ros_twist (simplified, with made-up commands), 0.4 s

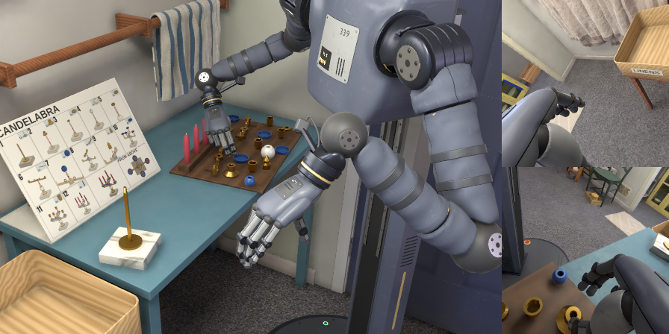R 169 -449 101, -29 11 -95, 35 94 0, 37, tips 15 21 124, 23 73 126, 6 73 125, -10 40 66, -22 39 60. L 386 278 312, 0 0 -100, -100 0 0, 96, tips 15 12 123, 21 -106 124, 4 -106 125, -13 -107 122, -28 -104 102. Base. Camera 735 935 882, -36 -79 -49, -91 40 3

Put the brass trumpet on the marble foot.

right_twist: {linear: {x: -0.003, y: 0.000, z: -0.080}, angular: {x: 0.00, y: 0.00, z: 0.02}}
right_gripper: {position: 0.037}
right_thumb: {thumb_x: 0.000, thumb_y: 0.000, thumb_z: 0.000}
right_index: {index_x: 0.000, index_y: 0.000, index_z: 0.000}
right_middle: {middle_x: 0.000, middle_y: 0.000, middle_z: 0.000}
right_ring: {ring_x: 0.000, ring_y: 0.000, ring_z: 0.000}
right_little: {little_x: 0.000, little_y: 0.000, little_z: 0.000}
left_twist: {linear: {x: 0.000, y: 0.000, z: 0.000}, angular: {x: 0.00, y: 0.00, z: 0.00}}
left_gripper: {position: 0.096}
left_thumb: {thumb_x: 0.000, thumb_y: 0.000, thumb_z: 0.000}
left_index: {index_x: 0.000, index_y: 0.000, index_z: 0.000}
left_middle: {middle_x: 0.000, middle_y: 0.000, middle_z: 0.000}
left_ring: {ring_x: 0.000, ring_y: 0.000, ring_z: 0.000}
left_little: {little_x: 0.000, little_y: 0.000, little_z: 0.000}
cmd_vel: {linear: {x: 0.000, y: 0.000}, angular: {z: 0.000}}
